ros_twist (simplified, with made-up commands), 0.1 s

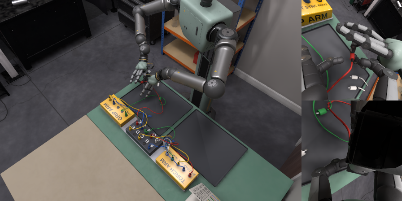R 507 -1 80, 50 64 -59, 69 12 71, 7, tips 0 -14 128, 23 82 144, 0 10 131, -23 76 146. L 493 19 109, 44 -59 -68, -49 -79 37, 36, tips 0 28 129, 23 -102 130, 0 -26 131, -23 -103 129. Base. Camera 913 938 1271, -27 -52 -81, -88 47 -1

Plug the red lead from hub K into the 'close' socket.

right_twist: {linear: {x: 0.000, y: 0.000, z: 0.000}, angular: {x: 0.00, y: 0.00, z: 0.00}}
right_gripper: {position: 0.000}
right_thumb: {thumb_x: 0.000, thumb_y: 0.000, thumb_z: 0.000}
right_index: {index_x: 0.000, index_y: 0.000, index_z: 0.000}
right_middle: {middle_x: 0.000, middle_y: 0.000, middle_z: 0.000}
right_ring: {ring_x: 0.000, ring_y: 0.000, ring_z: 0.000}
left_twist: {linear: {x: 0.011, y: 0.005, z: 0.007}, angular: {x: 0.00, y: 0.00, z: 0.00}}
left_gripper: {position: 0.036}
left_thumb: {thumb_x: 0.000, thumb_y: 0.000, thumb_z: 0.000}
left_index: {index_x: 0.000, index_y: 0.000, index_z: 0.000}
left_middle: {middle_x: 0.000, middle_y: 0.000, middle_z: 0.000}
left_ring: {ring_x: 0.000, ring_y: 0.000, ring_z: 0.000}
cmd_vel: {linear: {x: 0.000, y: 0.000}, angular: {z: 0.00}}
